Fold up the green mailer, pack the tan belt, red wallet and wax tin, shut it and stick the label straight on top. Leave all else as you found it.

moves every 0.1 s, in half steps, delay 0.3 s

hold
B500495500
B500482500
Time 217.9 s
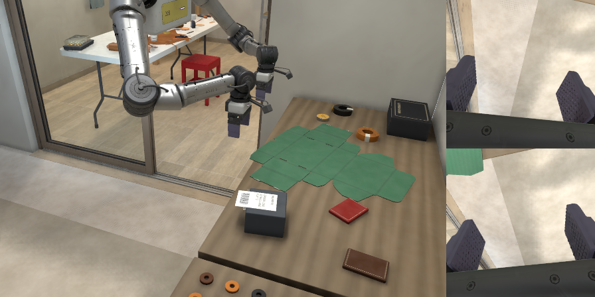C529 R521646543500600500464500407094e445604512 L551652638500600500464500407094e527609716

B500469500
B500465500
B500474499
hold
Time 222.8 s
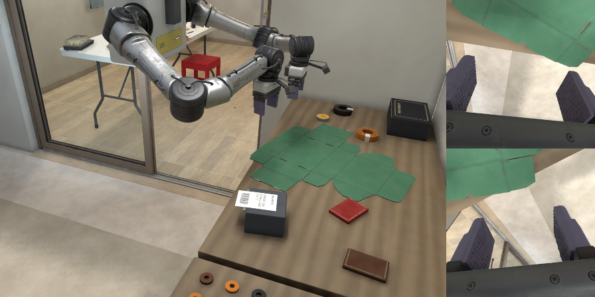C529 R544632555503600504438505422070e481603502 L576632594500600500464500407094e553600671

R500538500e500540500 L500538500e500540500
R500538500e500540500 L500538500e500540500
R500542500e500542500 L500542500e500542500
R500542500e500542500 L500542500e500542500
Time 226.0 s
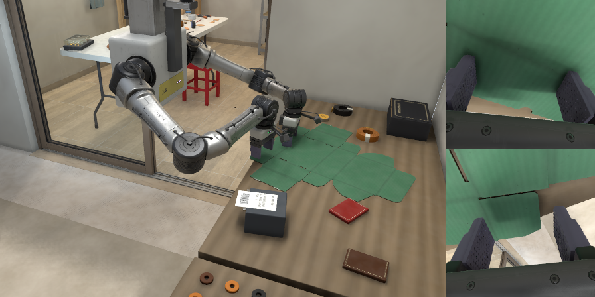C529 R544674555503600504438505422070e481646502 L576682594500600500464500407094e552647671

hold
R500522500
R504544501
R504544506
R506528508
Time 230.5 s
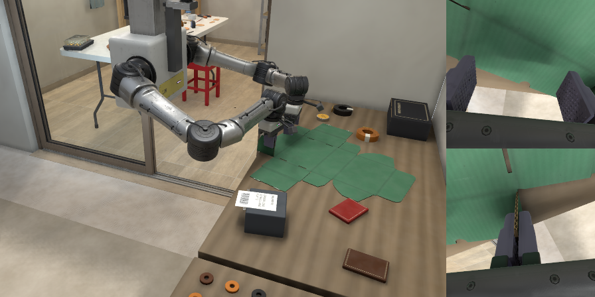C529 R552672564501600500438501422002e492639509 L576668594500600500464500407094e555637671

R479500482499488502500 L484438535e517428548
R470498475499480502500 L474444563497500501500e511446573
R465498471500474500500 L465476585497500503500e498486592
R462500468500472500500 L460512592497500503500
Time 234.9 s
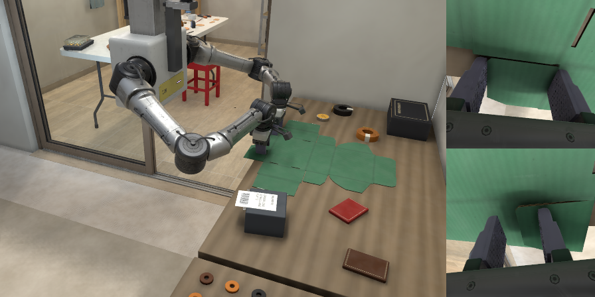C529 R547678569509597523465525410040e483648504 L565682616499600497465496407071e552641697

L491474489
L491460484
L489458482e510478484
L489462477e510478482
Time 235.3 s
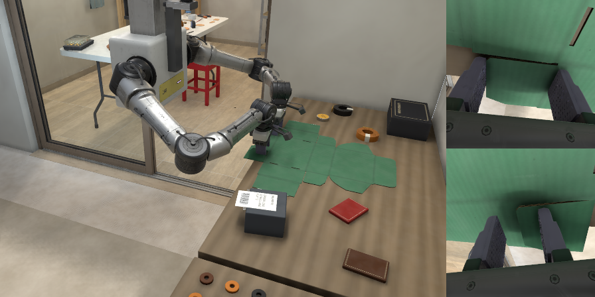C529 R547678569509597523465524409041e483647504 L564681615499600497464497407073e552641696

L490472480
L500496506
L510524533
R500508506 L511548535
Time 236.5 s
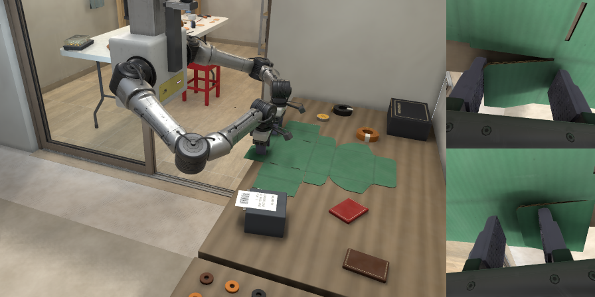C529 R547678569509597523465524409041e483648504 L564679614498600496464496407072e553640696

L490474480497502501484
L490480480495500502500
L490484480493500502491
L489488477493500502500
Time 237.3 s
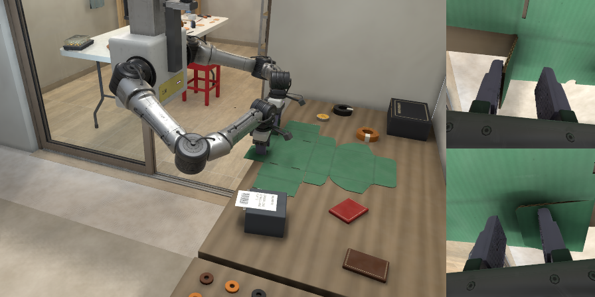C529 R547679569509597523465524410040e483648504 L560668605497600491464490407039e555637690

L486512468492500504500
R499504504 L487520470493500502500
R499502504 L488524475493500502500
L488526479492500504500
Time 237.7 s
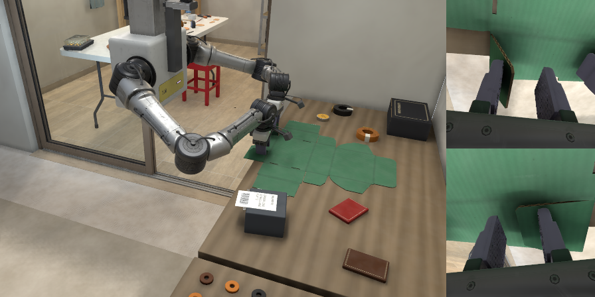C529 R547678569509597523465524410040e483648504 L558668598494599485465484408039e555638685

L491526482492500504500
R499502504 L494526487493500502500
L494524492495500502500
L496520494
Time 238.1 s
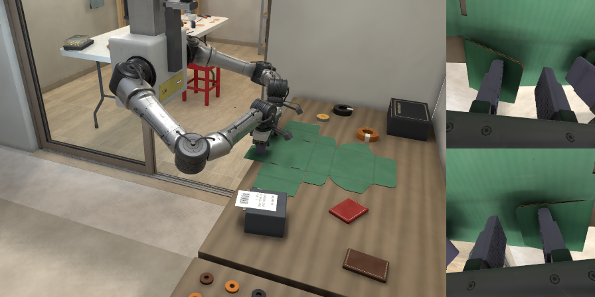C529 R547678569509597523465525410040e483648504 L555673592492598480465479409039e554641682

L497516497497500501500
hold
hold
hold
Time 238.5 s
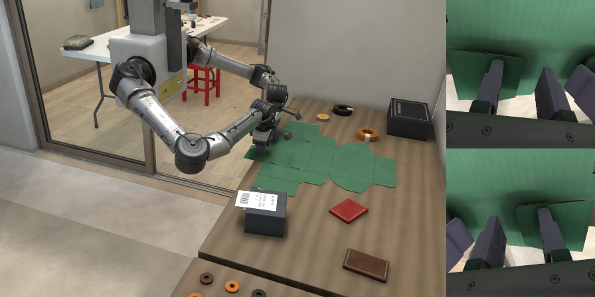C529 R547678569509597523465525410040e483648504 L555678590491597477466475409039e553645681

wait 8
R500456500 L502456501
R506414496500500500500e519450494 L509414503503500499500
R524402472496500501500 L539402505505500498500
R544424445492500504531 L569426509507500498531
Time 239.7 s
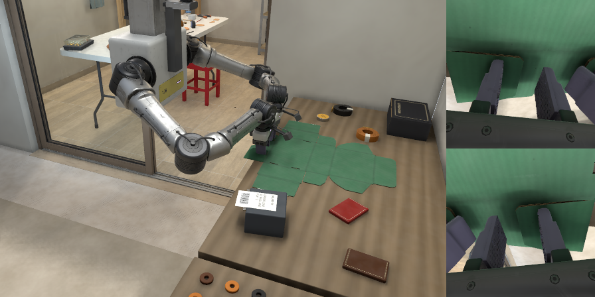C529 R546678569509597523465525410039e483648504 L554678590491597477466475410039e553645682

R557456426492500504500 L592458515507500498500
R564484418492500504500 L604484517508500496500
R568500413490500503500 L610498518508500496500
R571500410490500503500 L612500517510500495500
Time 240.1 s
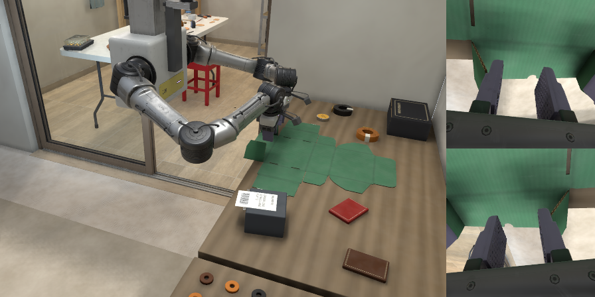C529 R553660561508598520465521409039e487637503 L564660592492598480465478409039e556635680

R571500408490500503500 L614500518510500495500
R571502410490500503500 L612504517508500494500
R570514414491500501500 L611514517508500496500
R565526421491500501500 L602526516508500496500
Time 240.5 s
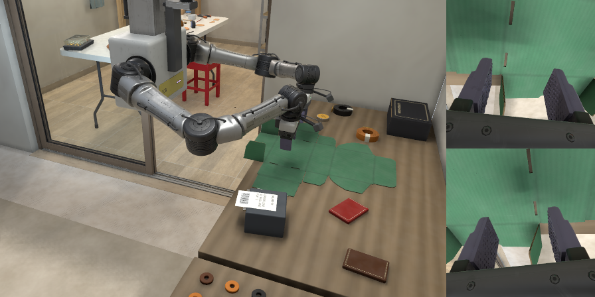C529 R567659543505599514465515408063e491631505 L587659596494599486465485408066e557630676

R547548438491500501500 L576546511508500494500
R527564463491500501500 L545564509508500494500
R510566484493500502500 L517566506e497516478
R501552496 L503554503503500497500
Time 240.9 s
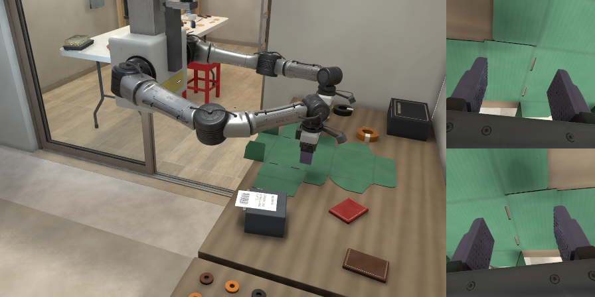C529 R581662526503600509464509407070e498626512 L609662599496600491464490407070e557625666

R500528500496500501500 L502528501
R502510501
hold
hold
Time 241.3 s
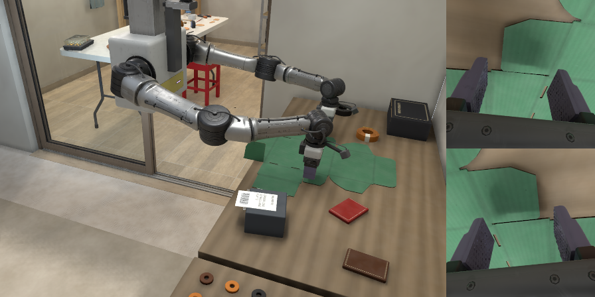C529 R583674523502600506464506407070e501629517 L613674600498600495464495407070e556627660

R506514500 L503514492
R513526500 L506526487
R511528499 L504530489
R504524499 L502524494
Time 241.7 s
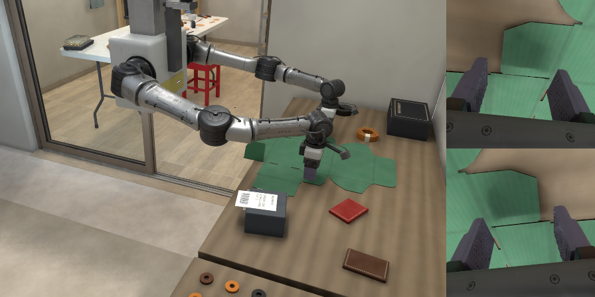C529 R583675523502600504464505407070e501630518 L613674600498600495464495407070e556628660

R501522504 L498524495
R502520511 L495522490
R507512517 L493514483
R509506518 L494506479
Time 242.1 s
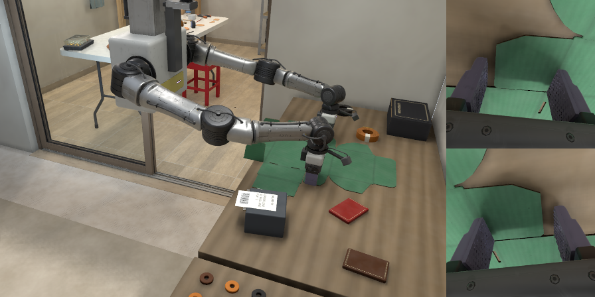C529 R585680523502600504464504407070e503631521 L614680598498600495464495407070e555630656

R507504515 L494504481
R503502510 L494502487
R502490511e501490496 L494488487
R504474512 L494474487
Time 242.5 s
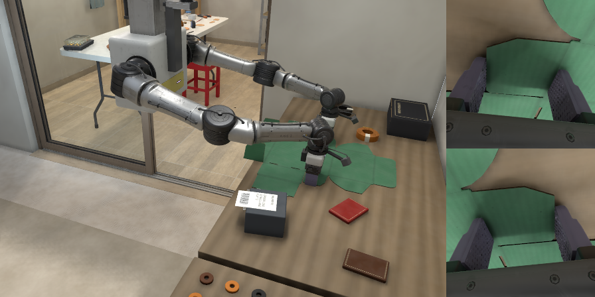C529 R586682525501600503464503407072e504632524 L613682596499600497465496406073e554631653

R507460517 L493460483
R509456522 L491458478
R510460527 L488460473497500501500
R509470524 L489470477
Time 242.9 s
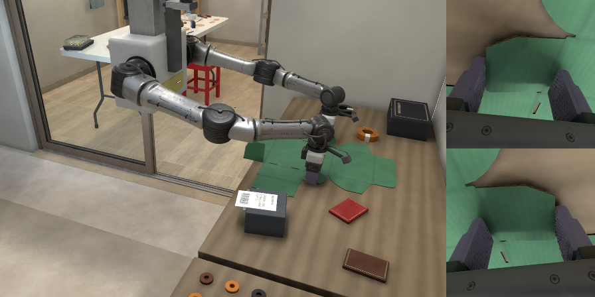C529 R586679526501600503464503407073e504630523 L613679595499600497465496407073e554630653

R494498492 L501496509
R481526462 L514526541
R482550460 L515550543
R493556485 L505556516
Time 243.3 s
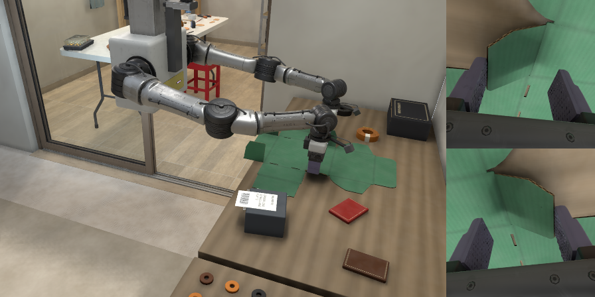C529 R588671528501600503464503407072e505626524 L612671593499600497465496407071e555626652

R507538515 L495538484e493510483
R514510532 L488510466
R513478530 L489478469
R508460520501500498492 L493460478500500500492
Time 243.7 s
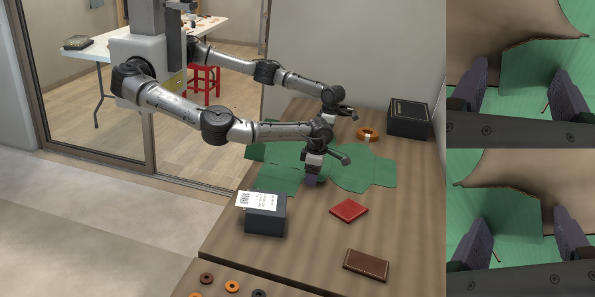C529 R585681523501600504464504407070e503631521 L614681598498600496465495407070e555631656

R509456522 L491456478
R507464522503498499483 L491464478498502499483
R507472522 L490472480
R507474523503500497477 L489478477494500500482
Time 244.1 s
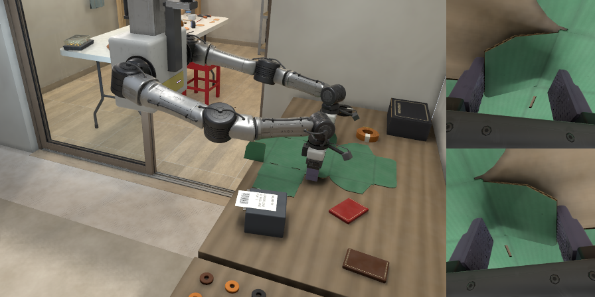C529 R587676527502600504464504407072e504630523 L612676594498600496465496406072e554628653

R506480525504500495500 L489480477492500499500
R507482523505500491488 L490482480491500497491
R509486524505500491500 L491484476491500495500
R512490527506500489500e496498492 L490490473489500494500
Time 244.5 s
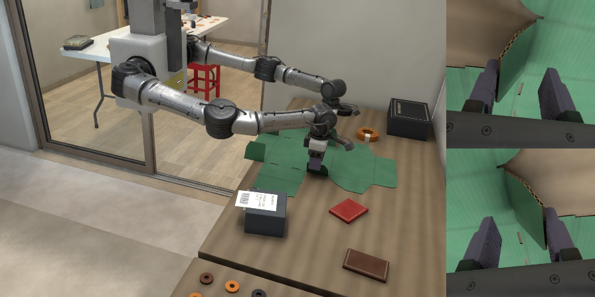C529 R588670531503600505464506407047e505627524 L611670590499600494464494407047e555626651

R514494532506498489500 L486494468489500496500
R514498534504498489500 L486500466489500496500
R512504538504500489500 L485504463491502497500
R514512534506500489500 L486512466491502497500
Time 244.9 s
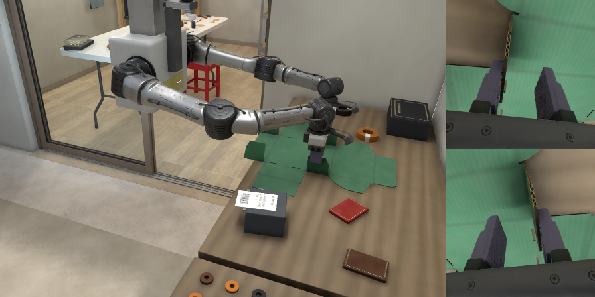C529 R591668537510599508465512407039e505627523 L609668584502599487464489407039e555626653

R512518532505498491500 L486516468489500494500e500508500
R511522529504498489500 L489522471489500494500e497514503
R508524526504500489500 L491524478489502496500e497520503
R506526519505500491500 L491526482491502497500
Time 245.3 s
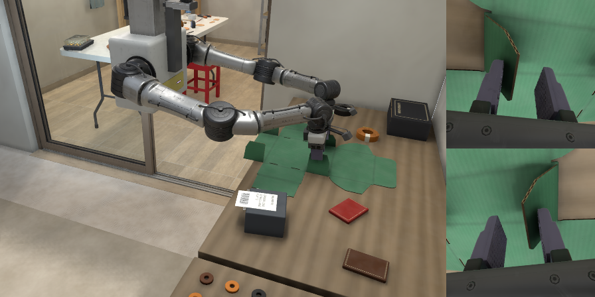C529 R593669544518598512467517407039e505629524 L606669577505598480463483409039e554628651

R504524514504498493500 L492526487491500497500
R502524511503498492500 L495524490492500497500
R502518507502500494500 L498520495494502498500
R501514503501500496500 L499514497497502497500
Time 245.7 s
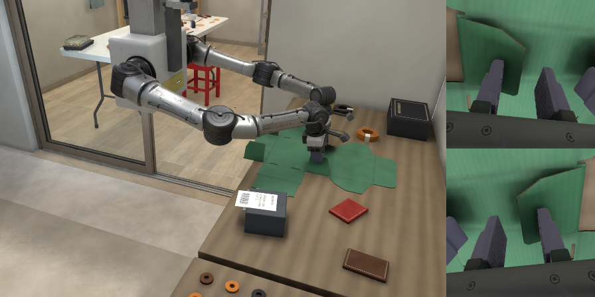C529 R595674549524596515469522408039e504633524 L604674572508596473461478410039e554631652

R502508501
R500504500501500498500 L500504500
hold
hold
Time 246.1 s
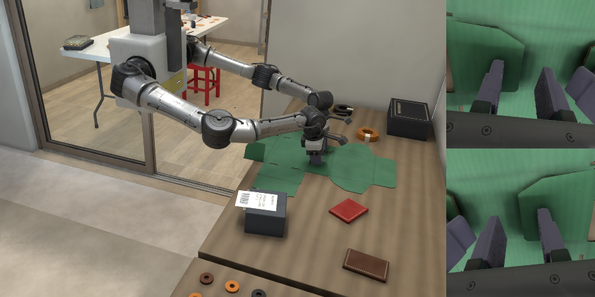C529 R595677550528595516470524408039e503636524 L603677571510595469460475412038e553635653

hold
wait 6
R498458499 L500458500
R496420501500498500500 L500420500500502500500
R490410505496486501500 L501418498501516498500
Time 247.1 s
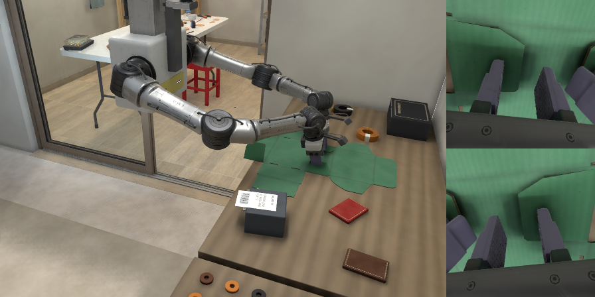C529 R595677550528595516470525408039e503636524 L603677571510595469460476412038e553635653

R480436508491472501500 L498450499505530498500
R463458517489466501500e490474473 L490468503508536496500
R449474519489464501531e484484467 L484472505508536496540
R444484521489464502500 L478476507508538496540
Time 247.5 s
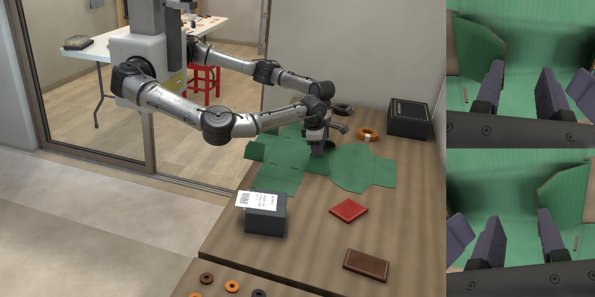C529 R594665550528595516474524406039e503631522 L603666571509595469456476413039e554629653

R444492521489464502500 L473482510508538496540
R443500525489464501500 L471490511510536495540e504490514
R441502524489464501500 L466496512510536497540e504492514
R442500522489466502500 L466498512508536496539e506494515
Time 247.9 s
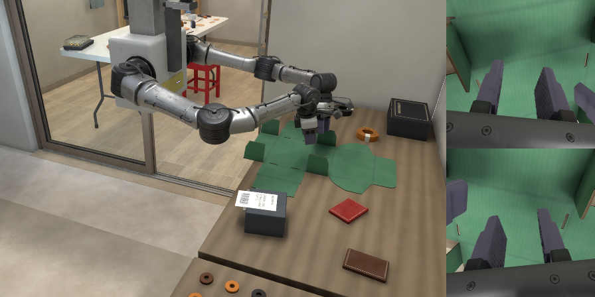C529 R585658554523596515498515401039e500627516 L600659572504596473434482427039e555625653

R444500523489466502500 L468500512508536496500
R445500524487464502500 L468502512508536496500
R444502523487464502500 L468504512508536496500
R442500522489466501500 L468510512508538496500
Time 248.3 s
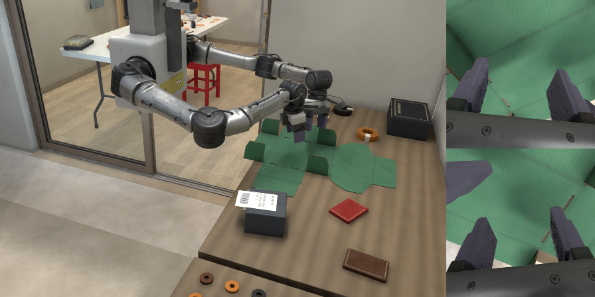C529 R573658559519597512524507403068e496628510 L594658574500598478417488446073e556624656

R442500522489466501500 L471516509508538496500
R444500523489464502500 L477524507510536497500
R444502521489464502500 L485526506510536497500
R446504522489466501500 L492530504508536496500
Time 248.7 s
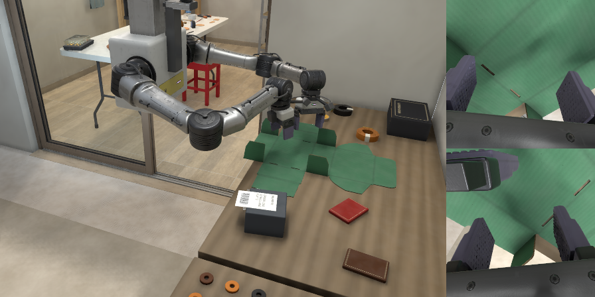C529 R561658564516598508548499412070e493628507 L587659577498599484405493470094e557624659

R446510522489466501500 L495534502508536496500
R451522519489466502500e497498497 L497534503508536496500
R459536516489464502500 L499534502508536496500
R471546511489464501500 L501534503508536496500
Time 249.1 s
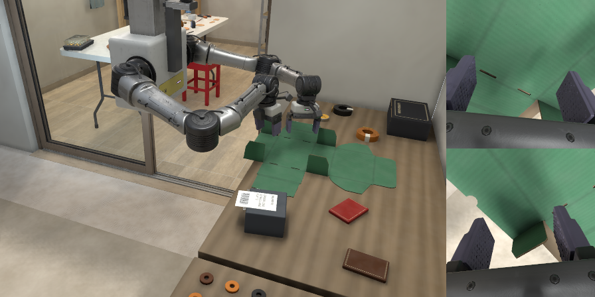C529 R549658568515599503569492428070e491628504 L583664578497600491400497496094e556626659

R483554507489466501500 L502534501508536496500
R493550502489470501500 L502534501506526496500
R498542499491476501500 L500536500503516497500
R500522500 L500534500
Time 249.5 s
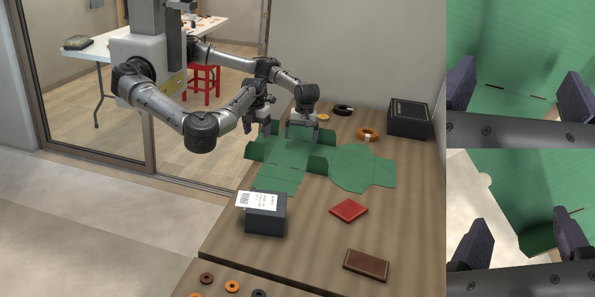C529 R540665571514599499585487449070e490629504 L583671579498600497403499522094e555629657

R500508500 L500534500e497512497
R500500500500500500500 L500530500e498508499
L500522500
L500518500
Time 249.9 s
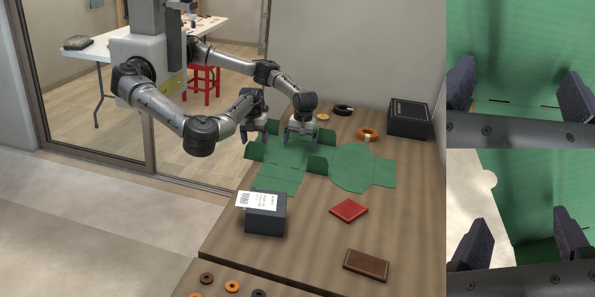C529 R539674572514599495592485465070e490632504 L583679579500600500407500536094e555631655

hold
hold
R501524496
R502546494
R504548493
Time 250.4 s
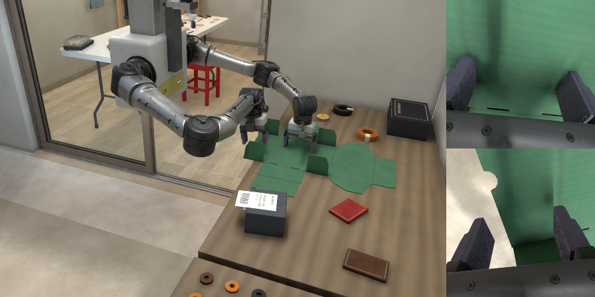C529 R539674572514599495592485465070e490632504 L583682579500600500407500536094e554632655

R509530492
R515516493
R517506493
R513500494
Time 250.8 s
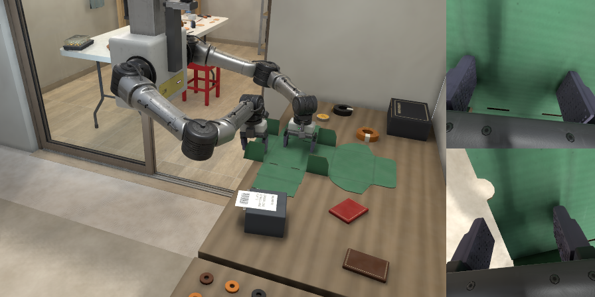C529 R540681571514599495592485464070e489636505 L583682579500600500407500536094e554632655

R508496496
R505488498 L497518501
R504476499
R505472498
